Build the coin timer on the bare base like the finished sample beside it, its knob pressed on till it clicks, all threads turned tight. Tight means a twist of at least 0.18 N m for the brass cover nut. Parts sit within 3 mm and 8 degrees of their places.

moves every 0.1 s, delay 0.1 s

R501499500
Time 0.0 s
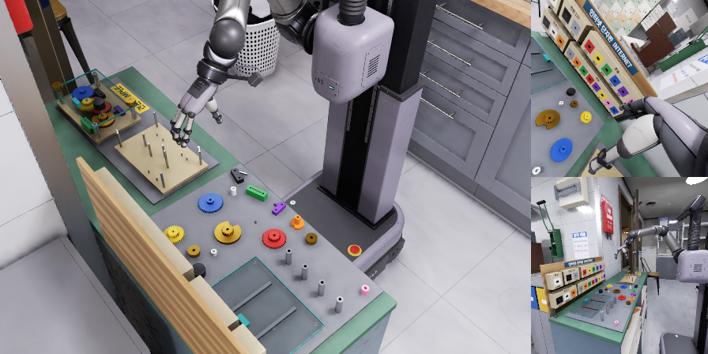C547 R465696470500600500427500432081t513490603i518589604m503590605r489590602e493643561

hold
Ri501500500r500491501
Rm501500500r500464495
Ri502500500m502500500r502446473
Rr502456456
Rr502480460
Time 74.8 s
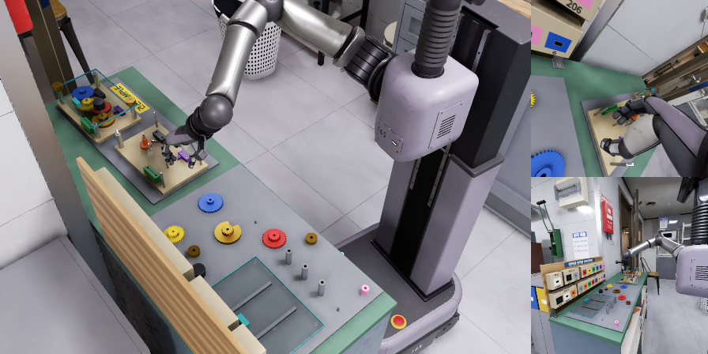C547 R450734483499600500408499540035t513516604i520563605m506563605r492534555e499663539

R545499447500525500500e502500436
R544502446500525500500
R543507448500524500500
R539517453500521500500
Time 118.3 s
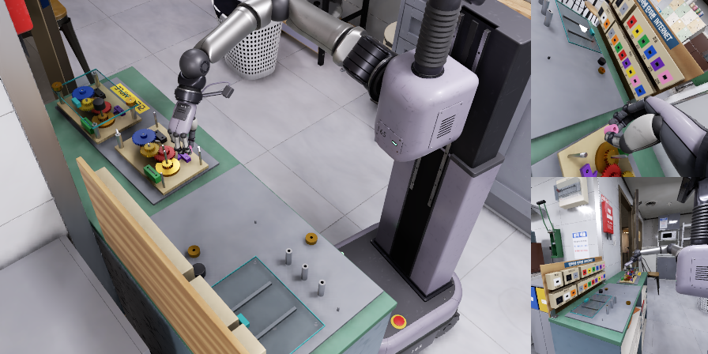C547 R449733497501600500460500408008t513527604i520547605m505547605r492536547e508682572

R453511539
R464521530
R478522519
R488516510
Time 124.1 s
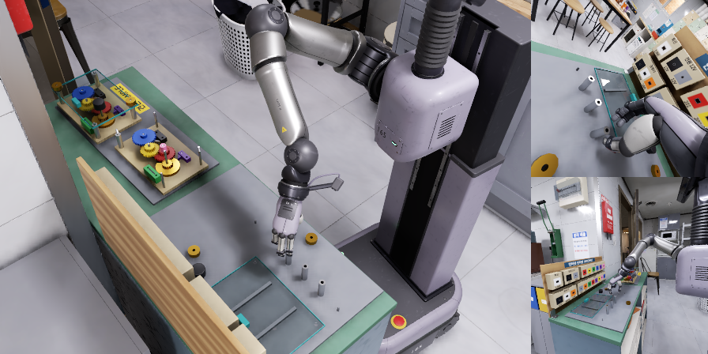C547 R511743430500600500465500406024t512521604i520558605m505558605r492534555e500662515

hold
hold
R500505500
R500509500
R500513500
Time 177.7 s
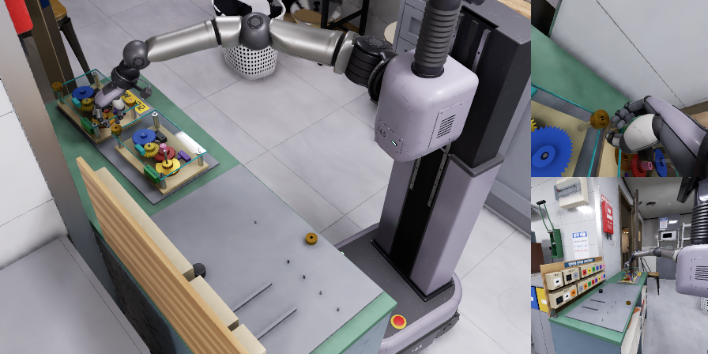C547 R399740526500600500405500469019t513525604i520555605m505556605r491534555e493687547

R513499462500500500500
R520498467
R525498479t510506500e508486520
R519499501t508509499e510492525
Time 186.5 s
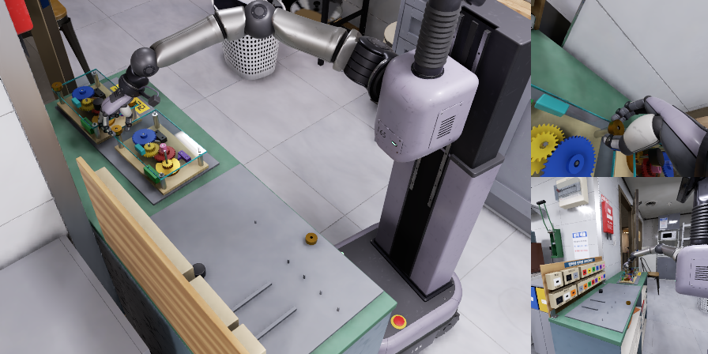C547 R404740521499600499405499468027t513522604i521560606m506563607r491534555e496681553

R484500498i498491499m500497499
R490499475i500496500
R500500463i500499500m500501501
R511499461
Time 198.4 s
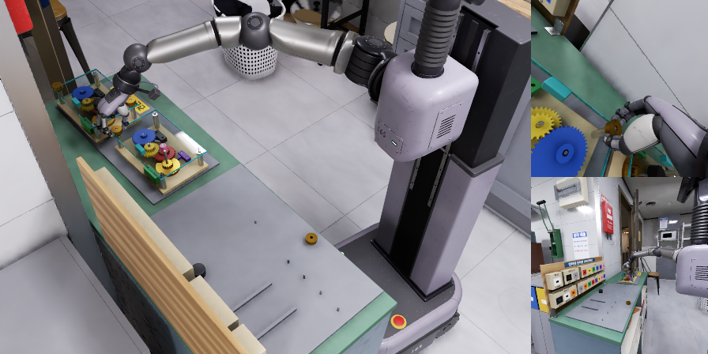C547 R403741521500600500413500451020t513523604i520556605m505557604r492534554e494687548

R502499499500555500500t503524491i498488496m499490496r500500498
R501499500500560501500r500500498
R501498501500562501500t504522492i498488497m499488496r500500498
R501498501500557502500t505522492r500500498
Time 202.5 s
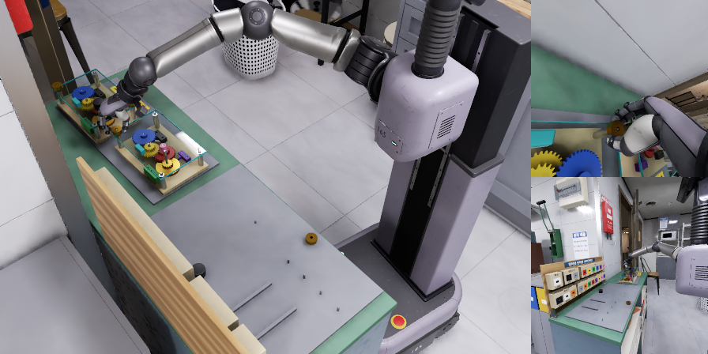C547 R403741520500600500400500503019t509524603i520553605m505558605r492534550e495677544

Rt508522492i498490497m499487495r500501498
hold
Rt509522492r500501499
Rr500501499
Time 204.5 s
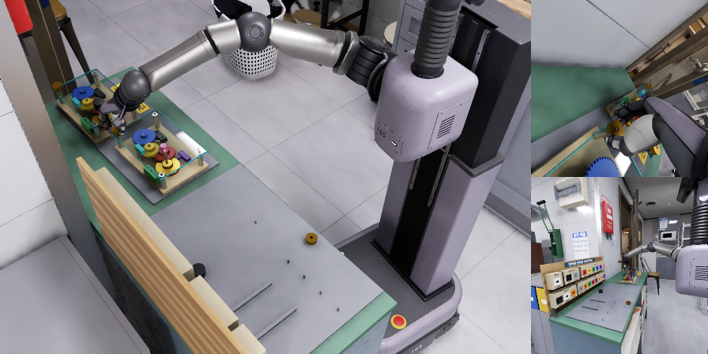C547 R402741520499600500416500555019t511524604i521553605m504557605r492537546e493676531

R503498502500515499500t511523491i497489496
Rt507523491i497487496m500485494
R504498502t500519493m500484493
Rt492512495i498490497m501487495
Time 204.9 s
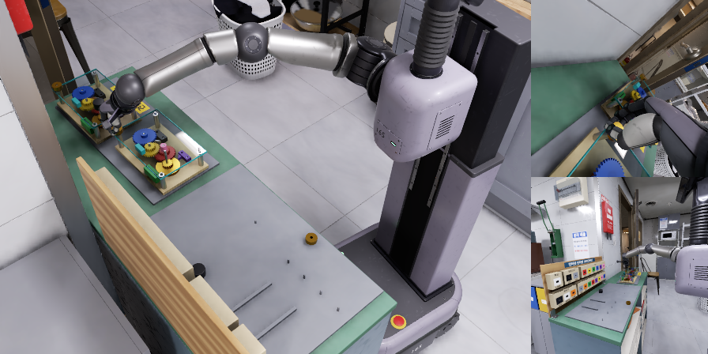C547 R402741521500600500425500567002t525538599i520549604m504556605r492537546e492679526

Rm501487496
Rt491509496i498491496m501487495
Ri498490496m500486494
R506497501t492510496m499485494
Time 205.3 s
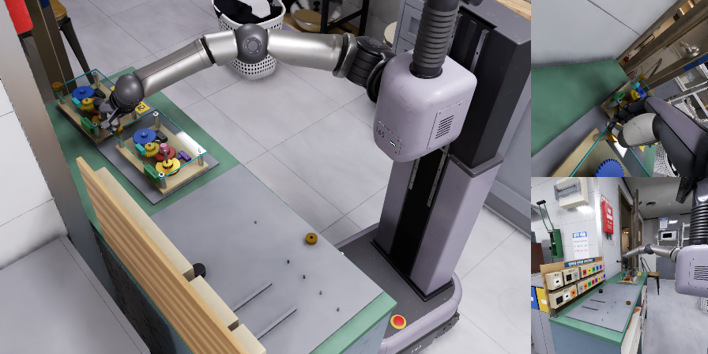C547 R401741521500600500426500567000t523540599i519548604m506556605r492537546e492680526

R506494501
R506490501
R506488501
R506486499i499489496m500484493
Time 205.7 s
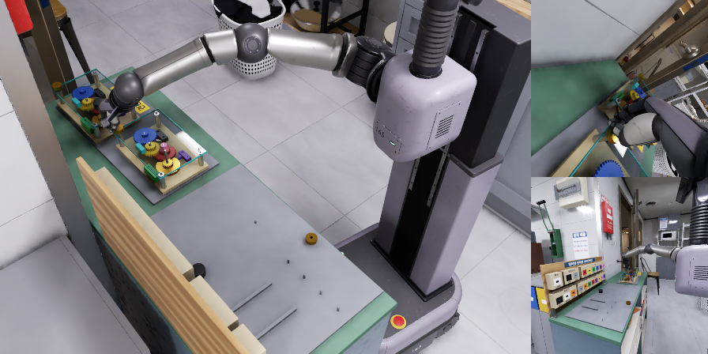C547 R401740521500600500426500567000t522542599i519548604m505555606r492537546e492679526

R506485499t494508496
R506488498t495507497m499486494
R503492498500500500500t496509496m499492497
R501497499t497509496i497488495
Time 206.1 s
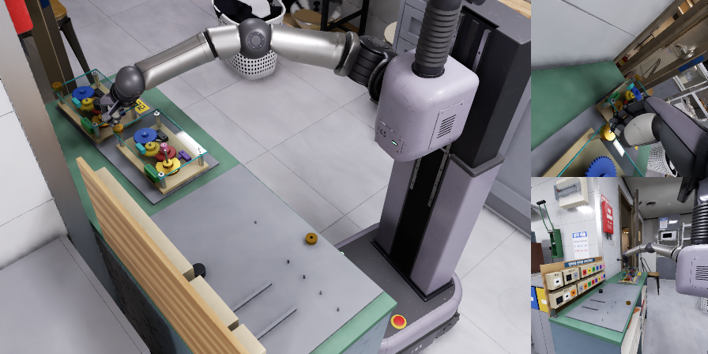C547 R403736521500600500426500567000t518542599i520548605m505541600r492537546e492677526

Rt494492506i499497501m501504506r500497509
Rt495492505m501504505
Rt495494504i500495500m500501504
Rt498501500i500495499m500499500
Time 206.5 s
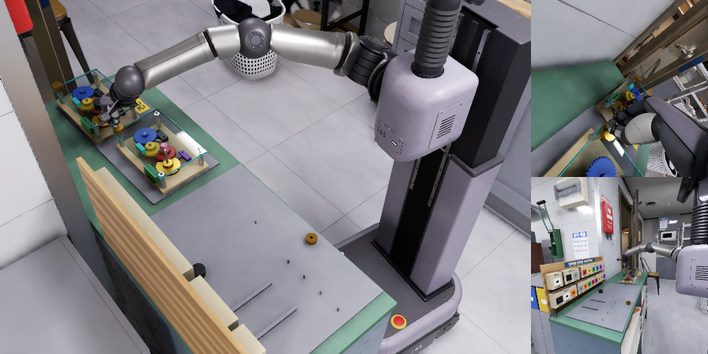C547 R403736521500600500426500567000t514537604i520546606m506543605r492533554e493677526

Rt500509497i499493498m499496498r500501499
Rt500510496i499494497m500496497r500500497
Rt500504498i499498499m500500499r500500498
Rt499490500i501509500m500512501r500499500
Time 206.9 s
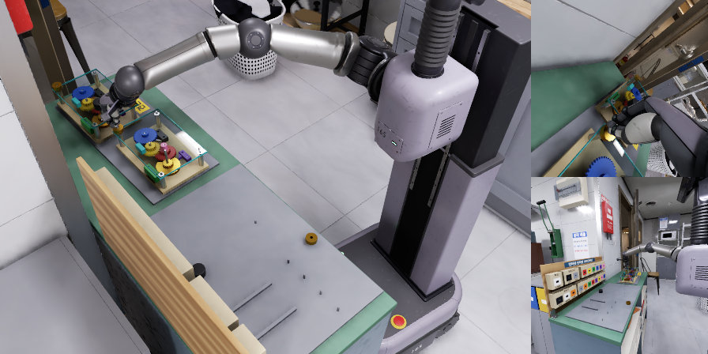C547 R403736521500600500426500567000t514538604i520544605m505542604r492534553e493677526

Rt499478501i501518500m501521501r500500502
Rt499476501i500519500m500522501
Ri499515500r500500502
Rr500500501
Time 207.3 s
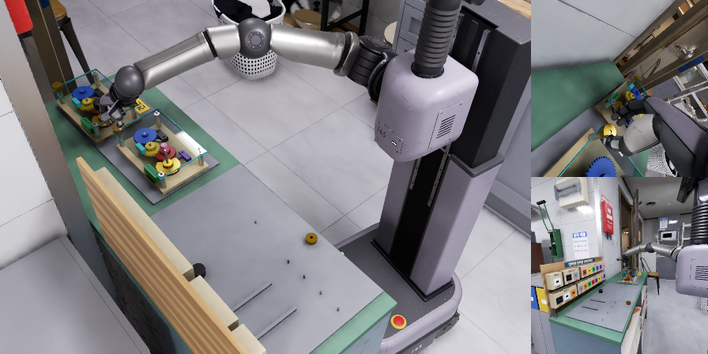C547 R403736521500600500426500567031t513518605i521561606m506562605r492534555e492677526

hold
Rt500499500
hold
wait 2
R502498503500479500500
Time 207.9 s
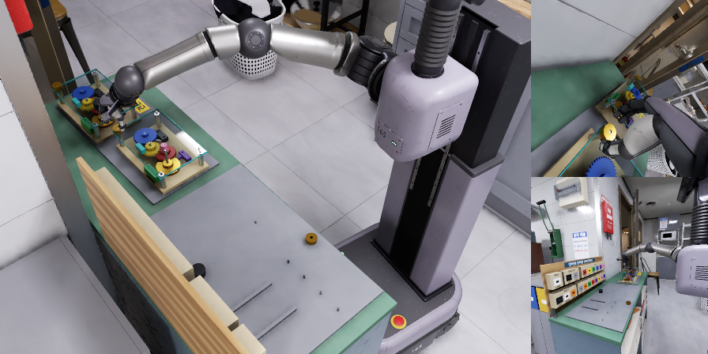C547 R403736521500600500426500567041t513513604i520566606m505566605r492534555e492677526

R503499504500459500500
R504499505500442500500
R503500502500438500500
R502502500500453501500
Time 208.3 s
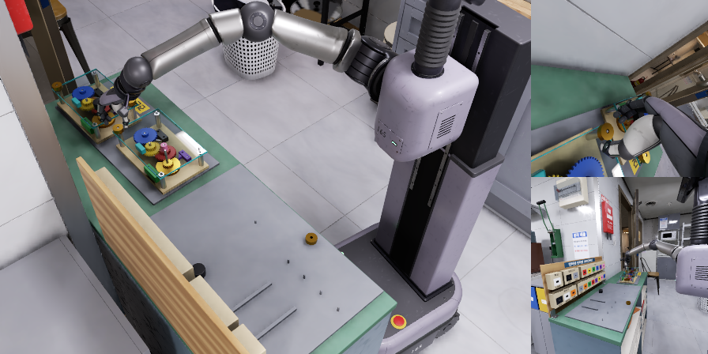C547 R403736522501600500405501532041t513513604i520566606m505566605r492534555e494672536

R501506499
R501509499
R501511499500496500500t500505500i500495500m500496500
R501510500m500495500
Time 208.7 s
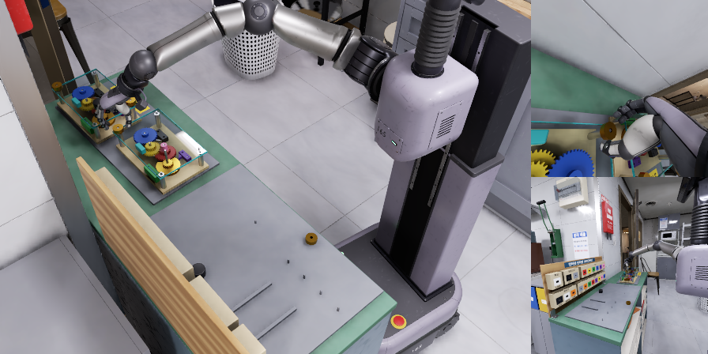C547 R403738522500600500400500500040t513513604i520566606m505566605r492534555e496674545

R501508501t500505500i500494500m500495500
R501504500500498500500t500504500i500494500m500495500
R501501500500497500500t500504500i500494500m500495500
Rt500504500i500494500m500495500
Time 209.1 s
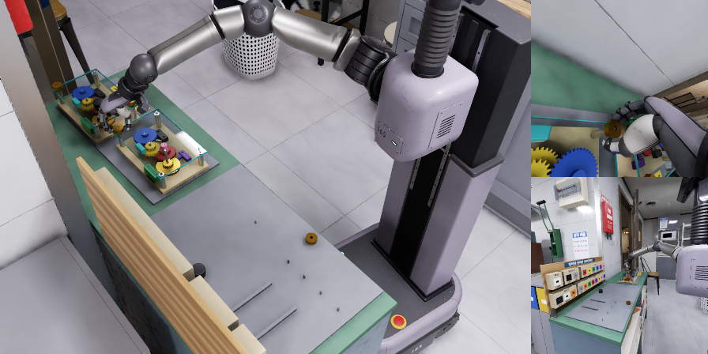C547 R403741522500600500400500498028t513519605i520558606m505560605r492534555e495676545

R501499499500502500500t500504500i500494500m500495500
R501500499500516500500t500499500i500499500m500495500e499496489
R502499499500530500500t500501500i500497499m500499500
R502499499500541501500t501512497i499493498m500496498r500500499
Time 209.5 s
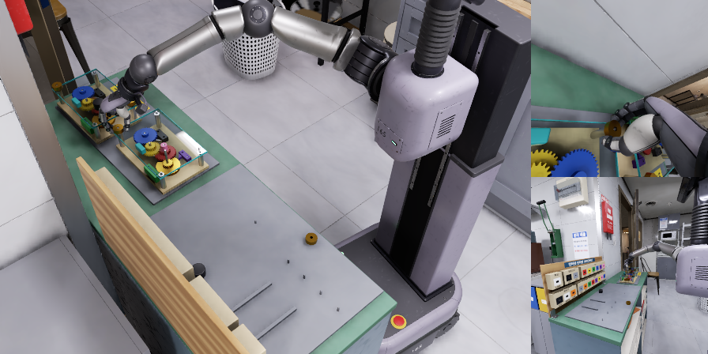C547 R403741522500600500400500505023t513519605i520555606m505555606r492534555e495676545

R502499500500543501500t502522493i498488496m499490495r500500498
R502498500501535501500t503528489i497485494m499486493r500500497
R502498501501525501500t504525490m499485493
Ri498487495r500500498
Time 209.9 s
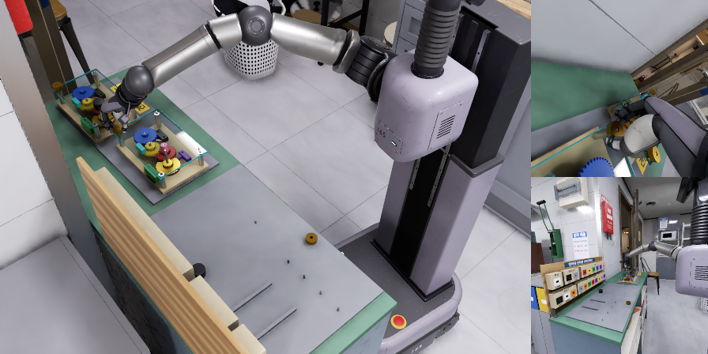C547 R403741521500600500411500545018t509524604i520552605m505557605r492534553e494674534

R503498502500507500500t508525490m499484493r500500498
Rr500500498
hold
Rt510525490i497488496r500500498
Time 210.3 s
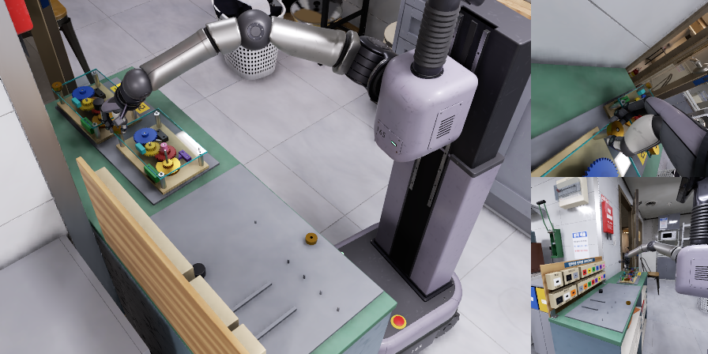C547 R403741521500600500414500552018t508524604i521551605m505557605r492534551e493674531

hold
R502498502500502500500
R502498502500509500500t510525490i497487495r500501498
R502498502500515500500
R502498501500517500500
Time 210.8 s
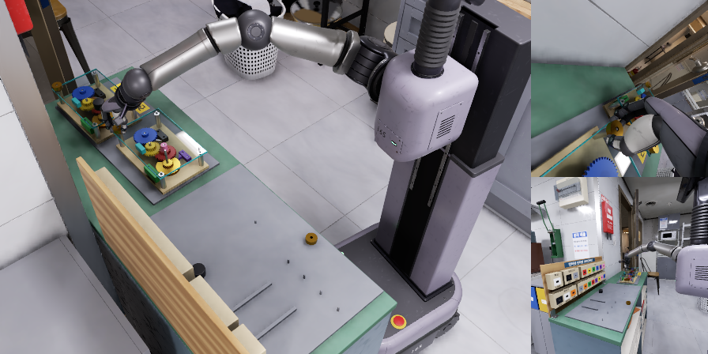C547 R403741522500600500416500554018t510524604i521552605m504557605r492534549e493675531

R502498501501515500500
Rt511525490i496486494r500501499
R502498502500506500500
hold
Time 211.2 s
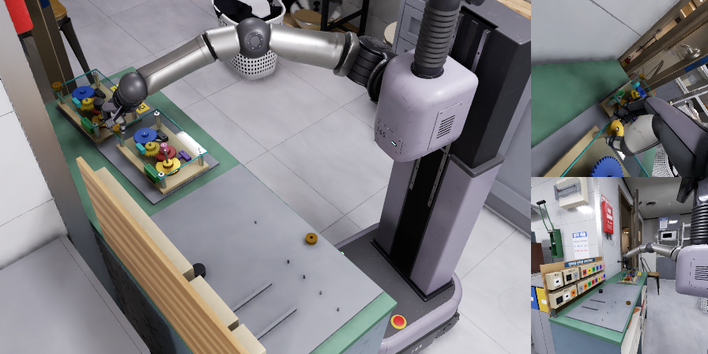C547 R403741522500600500425500566017t508524604i522551605m504557605r492535547e492677526

hold
Rt513525490i495487495r500501500
hold
Rt511520493i497490496m501488495
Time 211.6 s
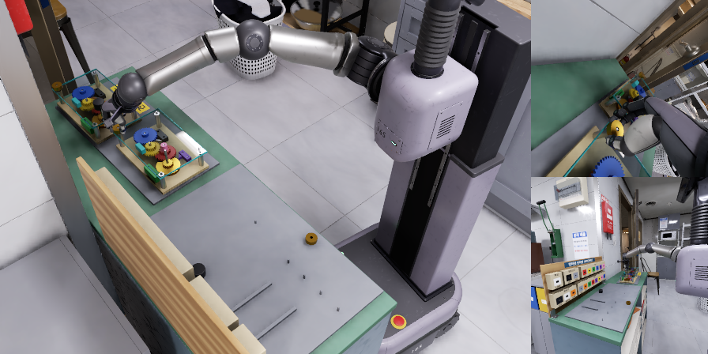C547 R403741522500600500426500567017t509524604i521551605m504557605r492536547e492678526

Rt504507499i499496499m500496499
R503497502t500499500i501500500m500501500r500499500
Rt500498500i500502500m499502500
Rt500497500i500503500m500503500
R502497501t500496500i500503500m500504500
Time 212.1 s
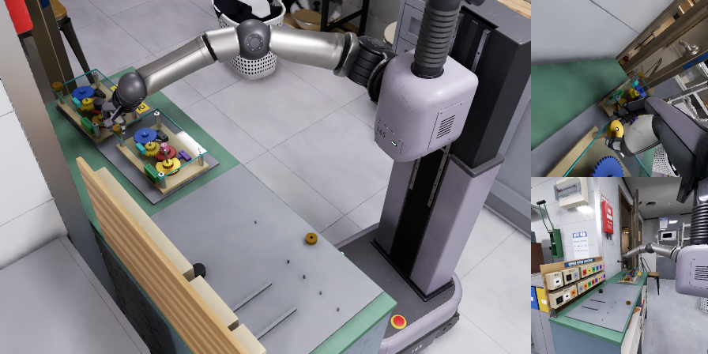C547 R403741522500600500426500567021t508522604i523553605m504559606r492536547e492678526

R503495500t502491500i500511499m501508500r500499504
R510484494500498500500t503493500i499512499m501504499r500498505e505483508
R521474487500495500500t503495501i497509500m501502500r500498505e510466514
R537474477500490500500t503498501i497502501r500500505
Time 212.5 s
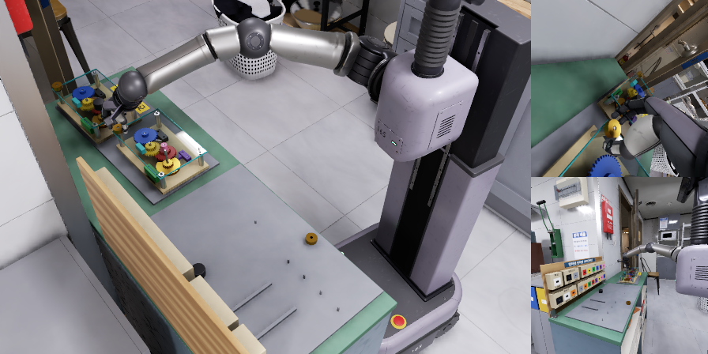C547 R404740522500600500426500567036t510515604i523563605m505565605r492534550e493676527

R551483469500487500500r500500504
R561492464500484500500t501500500
R565497462500483500500e526456510
R566499461501483499500e526462506
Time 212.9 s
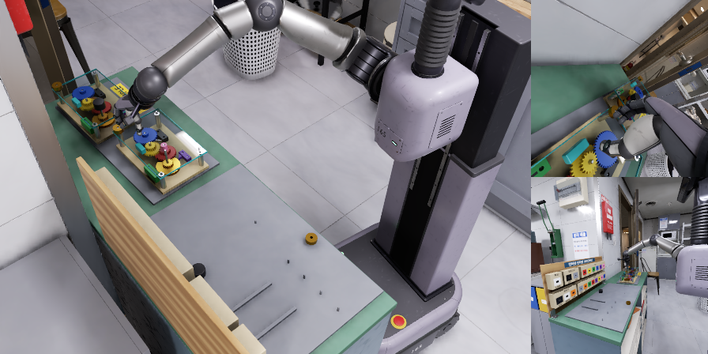C547 R417734513499600500418500558039t512513605i520565606m505565605r492534555e499661531

R567500460500483499500e525467503
R567500460500483499500e524471499
R567500460500483499500e524473496
R566500460500483499500e523476493
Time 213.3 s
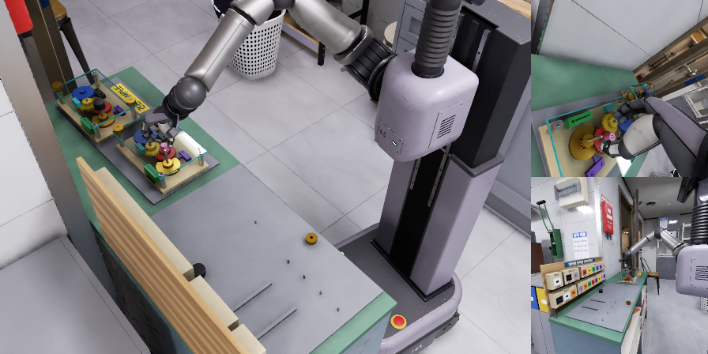C547 R437733500499600500409499542039t512513605i520565606m505565606r492534555e507649532

R566500461500483499500e522479491
R565500460500482500500e521481489
R565499461500483500500e520483488
R565500460500483500500e519485485
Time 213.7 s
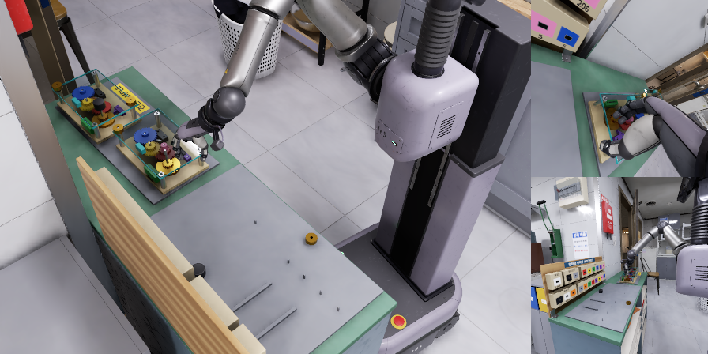C547 R457734488499600500403499524039t512513605i520565606m505565606r492534555e515642530

R566500460500483499500e518487483
R565500460500482499500e518488481
R565500460500483499500e517490479
R565500461500483500500e517491477
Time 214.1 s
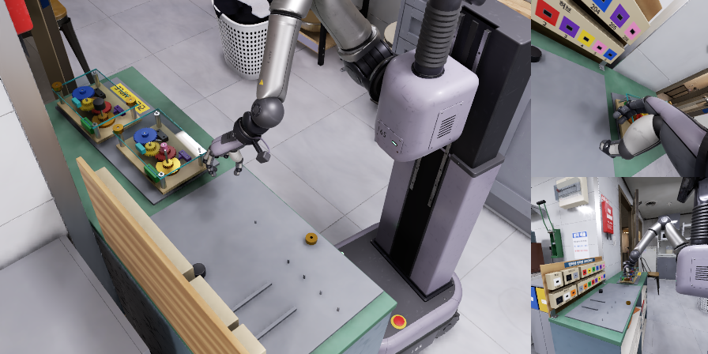C547 R477734475499600500400499505039t512513605i520565606m505565606r492534555e521637524

R565500460500483500500e518493475
R565499460500483500500e518494474
R565500460500483499500
R563503462500483499500
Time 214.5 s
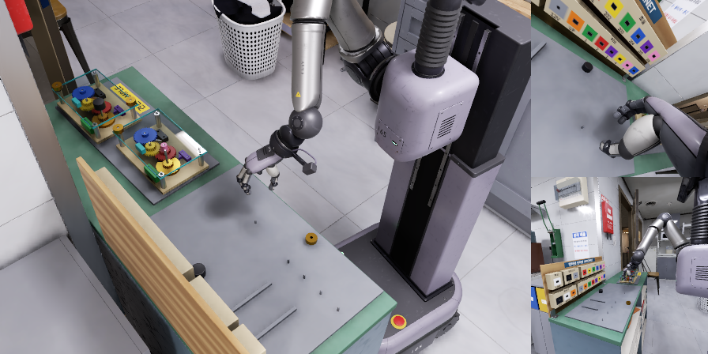C547 R498734462499600500401499486039t512513605i520565606m505565606r492534555e526634516

R561509463500483499500
R553520468500486499500
R544531473500488499500
R531541481500492499500e505521453
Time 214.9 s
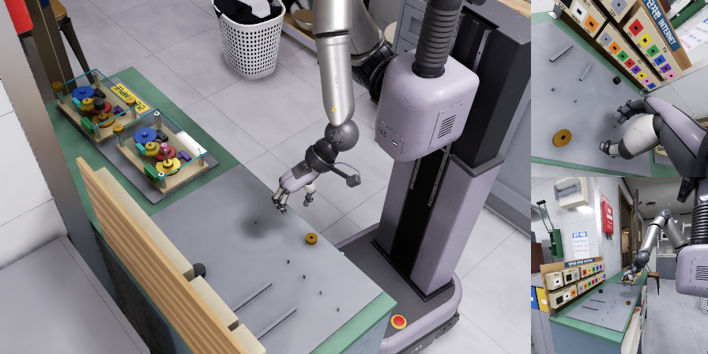C547 R517736450499600500405499469039t512513605i520565606m505565606r492534555e532634505

R519545488500495500500e493528458
R510536494e486526471
R504522498e484519485
R502510499
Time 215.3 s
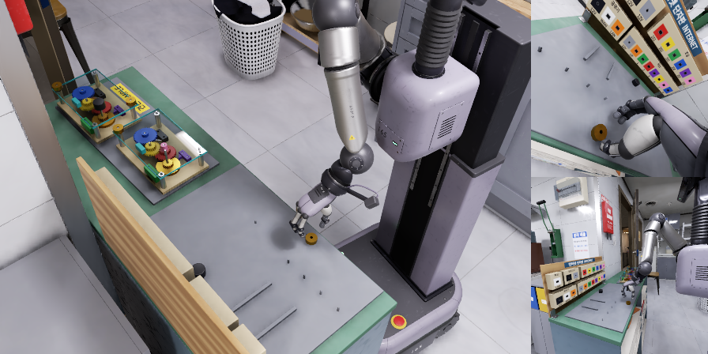C547 R524749445500600501407500462039t512513605i520565606m505565606r492534555e532642492

hold
R501501500
hold
hold
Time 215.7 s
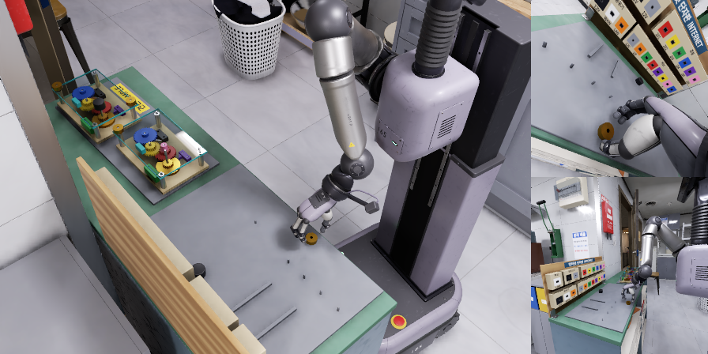C547 R525751445500600500407500462039t512513605i520565606m505565606r492534555e529644490

hold
hold
R499500500
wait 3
R500507501500499500500
R501513501t500504500i500495500m500495500e491512493
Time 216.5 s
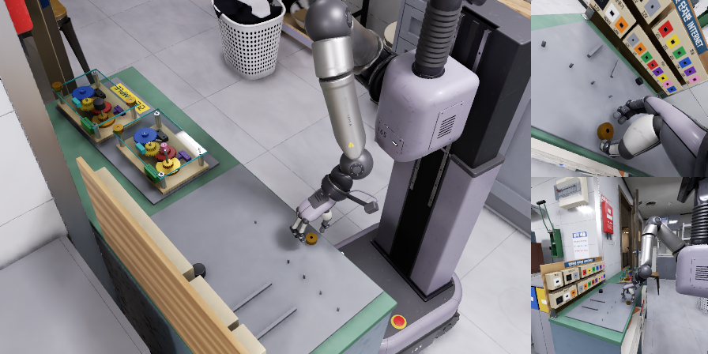C547 R524752445500600500407500462039t512513605i520565606m505565606r492534555e529644490

R501515500t500505500i500494500e489514492
R501512500t500505500i500494500m500494500e491511494
R500507500t500505500i500493500m500494500e496506496
Rt500505500i500493500m500494500
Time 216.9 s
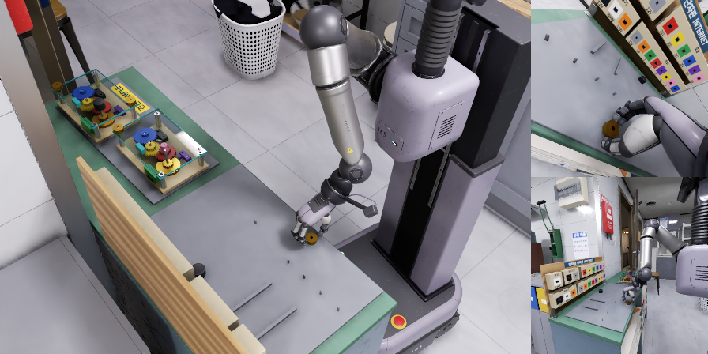C547 R525755445500600500408500461030t512517605i520560606m505560606r492534555e527648488

Rt500505500i500493500m500494500
Rt500501500i500498500m500494500
Rt500502499i500497499m500499499
Rt501511497i499493498m500497498r500500499
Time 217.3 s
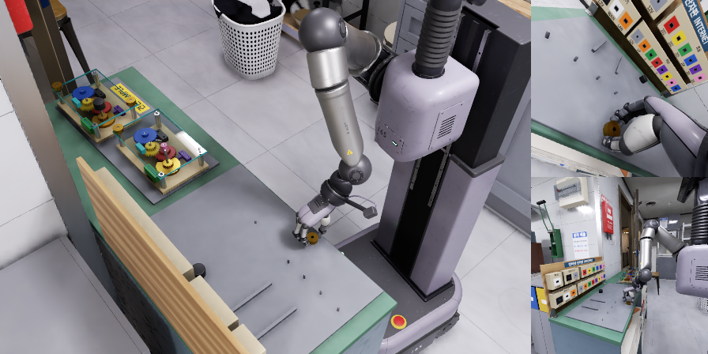C547 R524756445500600500408500461022t512520605i520555606m505554606r492534555e526648488

Rt502519495i498490497m500494497r500500498
Rt503524493i498488496m500491496r500500497
R501497500i498487496m500491496
R500492500m500490496r500500498
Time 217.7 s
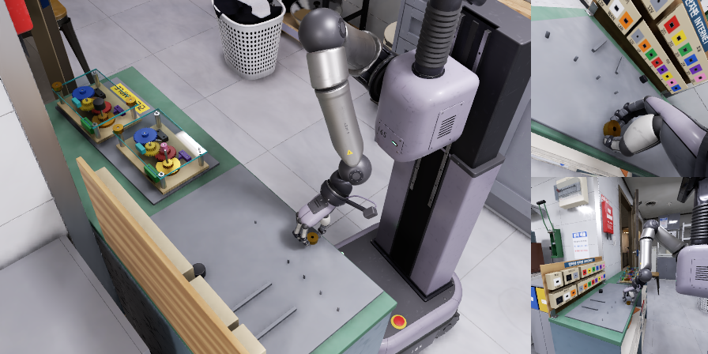C547 R525756445500600500408500461019t512522604i520554606m505553605r492534553e526648488

R499477500r500500498
R497462502r500500498
R491450506
R484447511m499491496r500500498
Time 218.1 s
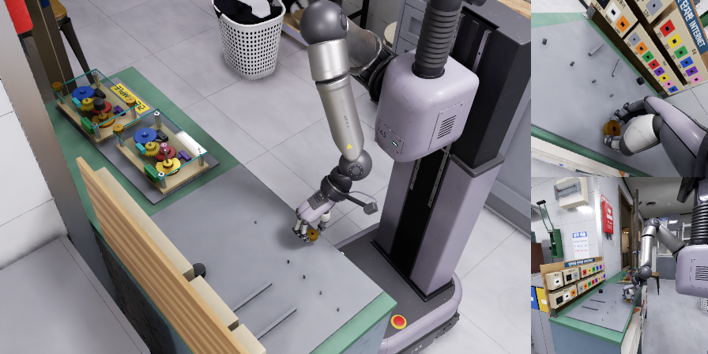C547 R524751445500600500408500461019t512522605i521554606m506553605r492534551e527645492

R471454518
R461464525e487485559
R451477531r500501498
R446487534
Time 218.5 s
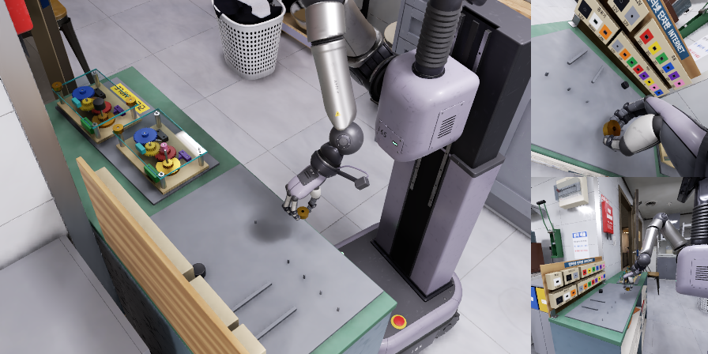C547 R515735451500600500408500461019t512522605i521554606m505553605r492534549e525636513

R443494537500501500500
R443498539
R444499541t504522492i497486495m500493497r500501499
R446500543e489511549
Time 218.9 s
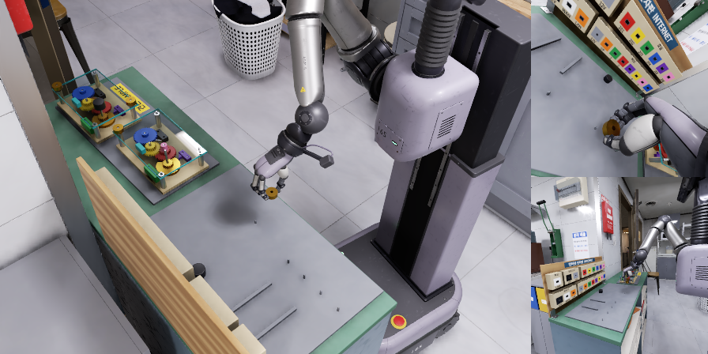C547 R499733461500600500408500462018t512522605i521554606m505552604r492535547e521637525

R447499545e492512549
R449500547
R451499549
R453500551
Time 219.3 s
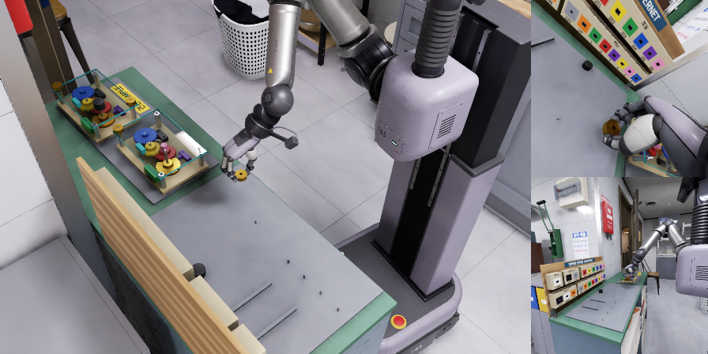C547 R482733475500600500408500462018t513522604i520554606m505552604r492536547e518640541

R455499552
R456500553
R459504550
R463507545
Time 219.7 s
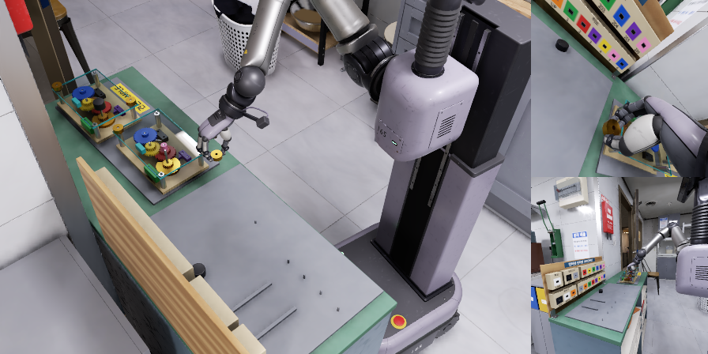C547 R467733492500600499408500462018t513522604i520554606m505552604r492536547e519644553

R475508532
R486506517
R495504506
hold
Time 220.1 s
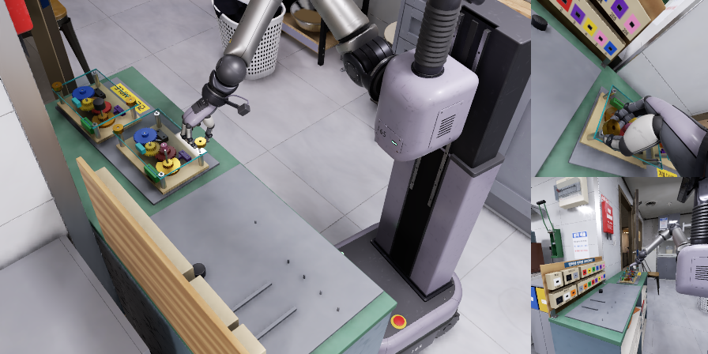C547 R458735504500600500408500462018t513522604i520554606m505552604r492536547e519646558

hold
hold
R501499500
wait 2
R500500500497500500500
